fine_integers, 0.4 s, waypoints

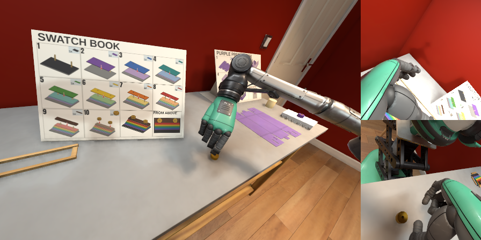R 446 -235 54, 2 3 -100, -75 66 0, 19, tips 17 23 106, 17 71 108, 6 44 74, -9 40 66, -21 39 59. L 238 328 386, 80 -49 -36, -48 -87 10, 96, tips 15 12 123, 21 -106 124, 4 -106 125, -13 -107 122, -28 -104 102. Base. Head -20 14. Camera 259 -32 304, 75 -33 -57, -32 -94 13
44597,-23460,5423,-12747,28374,287,1931,1696,2301,10628,1683,7086,10781,639,4378,7404,-947,4029,6573,-2121,3906,5929,23840,32842,38634,22737,-5042,15071,9600,1505,1198,12309,2111,-10566,12424,397,-10620,12530,-1255,-10691,12154,-2813,-10438,10221,0,0,0,-3504,2502

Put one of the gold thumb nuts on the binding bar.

44472,-24505,2892,-12766,28786,2,1924,1695,2315,10628,1683,7065,10710,640,4387,7362,-950,4045,6537,-2119,3928,5882,23821,32869,38609,22736,-5038,15073,9600,1503,1196,12310,2112,-10562,12425,397,-10616,12531,-1257,-10692,12153,-2814,-10436,10223,-3,1,-1,-3475,2497
